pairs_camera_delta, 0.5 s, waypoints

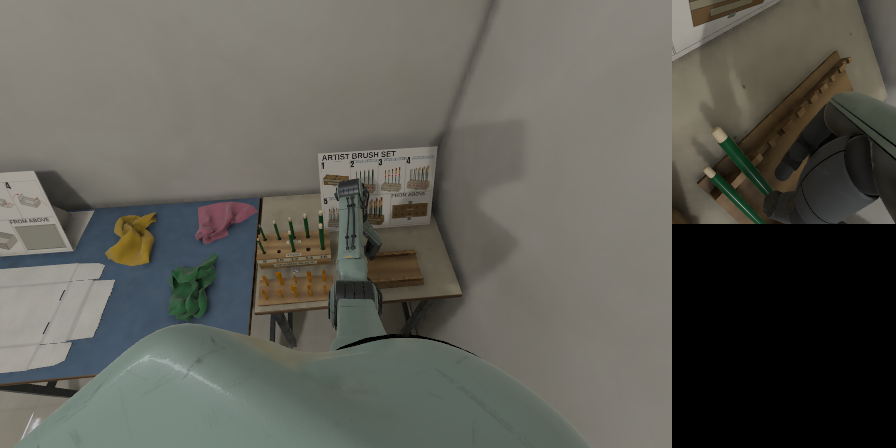R 65 115 974, -36 84 40, 89 18 41, 5, tips 19 39 149, 21 74 150, 8 53 90, -13 49 80. Base. Head 40 54. Camera 1677, 0 -58 -81

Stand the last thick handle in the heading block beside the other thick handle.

position x=-5 y=+21 z=+17 rotation rx=+0.3 ry=+0.1 rz=-0.1 grip=+1 thumb thumb_x=+0 thumb_y=+0 thumb_z=-1 index index_x=+0 index_y=+0 index_z=+0 middle middle_x=+0 middle_y=+0 middle_z=+0 ring ring_x=+0 ring_y=+0 ring_z=+0 | base forward=+0 left=+0 turn_left=+0.0 | head pan=-0.1 tilt=+0.0
